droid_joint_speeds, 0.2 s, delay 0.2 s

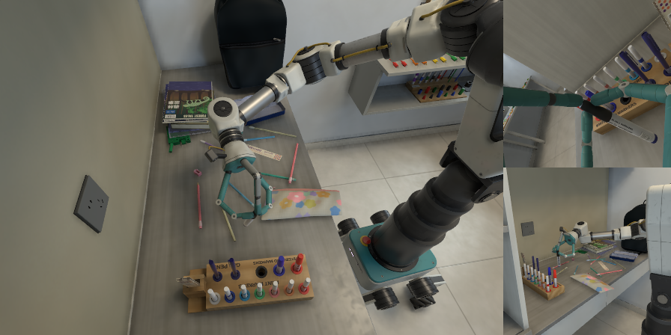R joints 52 42 -60 80 -46 64 -99, 561 9 170, -10 95 -30, 22 -28 -94, 13, tips 0 -12 166, 11 6 167, -12 7 167. Torso joints 308. Base. Camera 622 250 697, -12 -60 -79, -97 23 -3

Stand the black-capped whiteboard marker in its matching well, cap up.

[-0.04, -0.23, -0.03, -0.12, 0.05, -0.07, 0.00, 1.00, 0.000, 0.000, 0.000, 0.000, 0.000, 0.000, 0.000, 0.000, 0.000, 0.000, 0.000, 0.000, 0.00]
